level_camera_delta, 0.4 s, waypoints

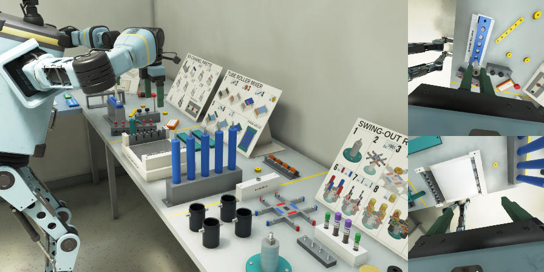R -174 415 1353, 0 100 0, 45 0 -89, 110. L -426 501 1897, -1 100 0, 89 1 46, 16. Base. Camera 1508, 0 38 93, 100 0 0

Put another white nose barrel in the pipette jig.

R500500500 L501550500500500500484 B500500500
